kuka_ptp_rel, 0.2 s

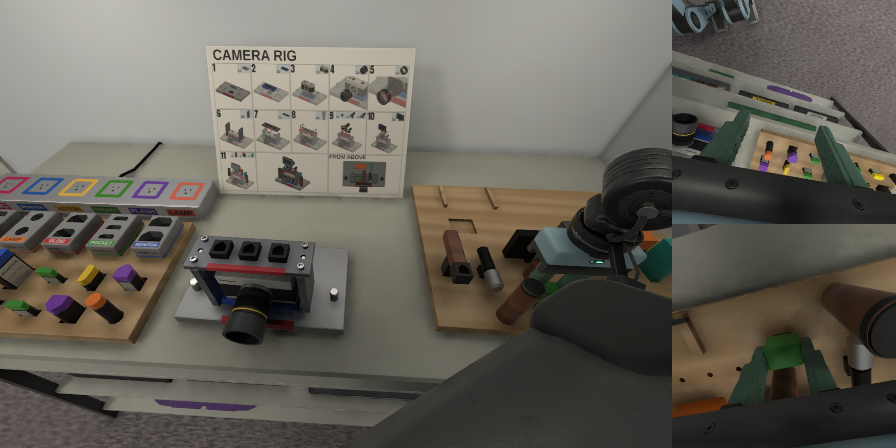R joints 123 110 -99 140 -96 87 -120, 265 -450 52, -1 -1 -100, 51 86 -1, 35. L joints 155 62 -93 125 -60 103 -139, 367 271 270, 0 0 -100, 42 91 0, 70. Torso joints 360. Base. Head -27 47. Camera 202 -36 461, 61 -31 -73, -45 -89 0

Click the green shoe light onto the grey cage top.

R: PTP_REL {A1 -0.04, A2 -0.02, A3 -0.04, A4 -0.01, A5 -0.05, A6 0.00, A7 -0.02}
R: GRIP(0.0)
